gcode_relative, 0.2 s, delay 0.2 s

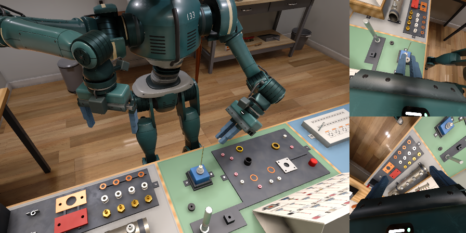R 399 -273 1142, 0 -1 -100, 50 86 -1, 110. L 442 48 1012, 2 -71 -71, -100 -2 -1, 12. Base. Camera 829 -256 1539, -69 25 -68, 34 94 0

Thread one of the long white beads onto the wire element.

T2 G91 G1 X-0.4 Y-9.1 Z0.8 A0.0 B0.0 C0.0 S6.7
